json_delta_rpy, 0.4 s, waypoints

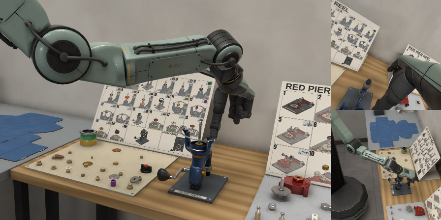R 790 192 161, 1 14 -99, 79 61 9, 81, tips 20 -13 147, 20 122 149, 7 52 89, -13 49 79. Base. Camera 360 -660 440, 28 93 -25, 96 -28 5

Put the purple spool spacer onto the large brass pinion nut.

{"arm": {"position": {"x": -5.4, "y": -13.2, "z": -3.6}, "rotation": {"roll": 0.0, "pitch": -0.2, "yaw": -0.2}, "thumb": {"thumb_x": 0.1, "thumb_y": 0.0, "thumb_z": -0.3}, "index": {"index_x": 0.1, "index_y": 2.0, "index_z": -0.6}, "middle": {"middle_x": 0.0, "middle_y": 0.0, "middle_z": 0.1}, "ring": {"ring_x": 0.0, "ring_y": 0.2, "ring_z": -0.5}}, "base": {"forward": 0.1, "left": 0.0, "turn_left": 0.0}}
